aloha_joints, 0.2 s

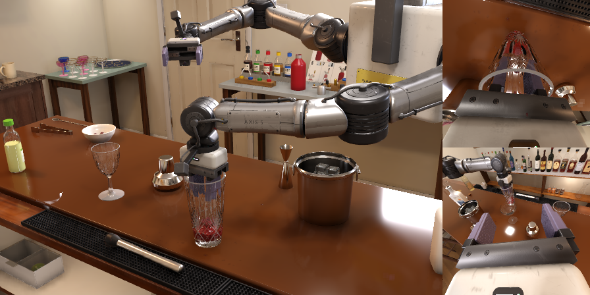R joints 39 102 -47 108 2 43 -93, 447 -446 341, 59 79 -17, 80 -60 0, 87. L joints 82 -1 -87 51 82 -88 -108, 638 -37 130, 0 0 -100, 35 -94 0, 32. Torso joints 608. Base. Camera 1174 849 629, -51 -78 -36, -83 56 -4
[1.439, -0.013, -1.510, 0.884, 1.433, -1.533, -1.885, 0.34, 0.688, 1.774, -0.818, 1.886, 0.028, 0.755, -1.618, 0.92, 0.608, 0.000, 0.000, 0.000]

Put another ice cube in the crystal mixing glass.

[1.440, -0.013, -1.510, 0.884, 1.433, -1.533, -1.885, 0.34, 0.688, 1.774, -0.818, 1.886, 0.028, 0.755, -1.618, 0.92, 0.608, 0.000, 0.000, 0.000]
